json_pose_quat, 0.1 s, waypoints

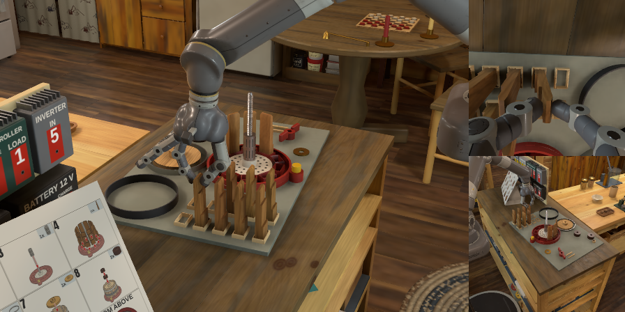R 627 354 143, 8 0 -100, 99 8 8, 7, tips 0 -16 176, 30 125 157, 0 15 178, -30 125 157. Base. Camera 78 1393 806, 36 -81 -46, -91 -41 1
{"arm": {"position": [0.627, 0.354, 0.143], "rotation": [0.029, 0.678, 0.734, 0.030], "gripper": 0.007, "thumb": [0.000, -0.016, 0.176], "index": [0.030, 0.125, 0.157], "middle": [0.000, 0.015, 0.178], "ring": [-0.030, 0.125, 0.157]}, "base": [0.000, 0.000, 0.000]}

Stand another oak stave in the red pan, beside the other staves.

{"arm": {"position": [0.627, 0.354, 0.173], "gripper": 0.000, "thumb": [0.000, 0.002, 0.168], "index": [0.030, 0.118, 0.163], "middle": [0.000, -0.013, 0.164], "ring": [-0.030, 0.116, 0.164]}}
